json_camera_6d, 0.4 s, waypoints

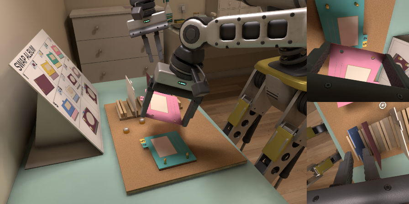R 7 -136 736, 25 91 34, -97 25 4, 19. L 28 34 583, -29 81 51, -96 -23 -18, 94. Base. Camera 404, -5 -89 -45
{"right": {"position": [0.007, -0.136, 0.736], "rotation": [0.044, 0.340, -0.939, -0.968, 0.248, 0.045], "gripper": 0.019}, "left": {"position": [0.028, 0.034, 0.583], "rotation": [0.028, 0.545, -0.838, -0.955, -0.232, -0.183], "gripper": 0.094}, "base": [0.000, 0.000, 0.000]}

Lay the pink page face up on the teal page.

{"right": {"position": [0.019, -0.130, 0.797], "rotation": [0.285, 0.419, -0.862, -0.957, 0.170, -0.234], "gripper": 0.019}, "left": {"position": [0.040, 0.085, 0.591], "rotation": [0.293, 0.418, -0.860, -0.955, 0.173, -0.241], "gripper": 0.089}, "base": [0.000, 0.000, 0.000]}
